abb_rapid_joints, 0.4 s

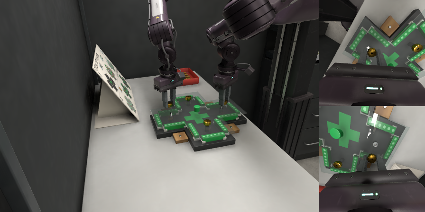R joints 76 32 -111 98 -64 -16 -127, 406 -128 88, 0 -1 -100, 98 20 0, 26. L joints 68 -1 -116 107 -72 -29 132, 200 -39 87, 0 0 -100, 92 38 0, 26. Torso joints 909. Base. Camera 747 624 511, -32 -82 -46, -92 39 -6
T_ROB_R: MoveAbsJ [76.1,32.2,-111.0,98.1,-63.6,-15.8,-127.3], vmax, fine, tool0;
T_ROB_R: g_MoveTo 26.5;
T_ROB_L: MoveAbsJ [67.6,-1.5,-116.0,107.2,-72.3,-28.9,131.9], vmax, fine, tool0;
T_ROB_L: g_MoveTo 26.5;
Set_torso [909.5];
Set_base [0.0,0.0,0.0];

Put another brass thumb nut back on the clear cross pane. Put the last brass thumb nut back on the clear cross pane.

T_ROB_R: MoveAbsJ [76.0,25.8,-111.5,93.4,-63.5,-14.5,-132.9], vmax, fine, tool0;
T_ROB_R: g_MoveTo 13.9;
T_ROB_L: MoveAbsJ [68.0,-5.2,-117.0,104.0,-70.9,-27.2,139.0], vmax, fine, tool0;
T_ROB_L: g_MoveTo 14.0;
Set_torso [910.6];
Set_base [0.0,-0.1,0.0];
